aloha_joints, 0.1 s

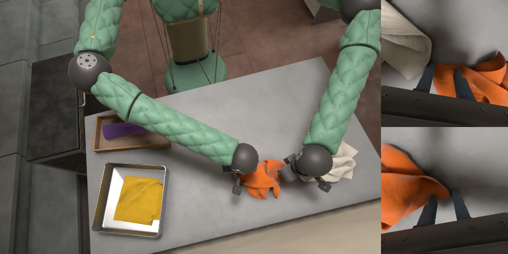R joints 96 17 -110 73 101 -74 63, 924 6 16, 0 0 -100, -16 -99 0, 31. L joints 91 29 -103 69 -84 77 -125, 977 185 14, 1 -4 -100, 27 -96 4, 38. Torso joints 569. Base. Camera 1028 -109 830, -36 -2 -93, 21 97 -10
[1.596, 0.508, -1.793, 1.206, -1.459, 1.344, -2.185, 0.34, 1.672, 0.289, -1.913, 1.268, 1.757, -1.298, 1.100, 0.28, 0.569, 0.000, 0.000, 0.000]

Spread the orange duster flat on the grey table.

[1.594, 0.508, -1.793, 1.206, -1.459, 1.341, -2.187, 0.34, 1.672, 0.289, -1.912, 1.268, 1.757, -1.298, 1.100, 0.28, 0.569, 0.000, 0.000, 0.000]
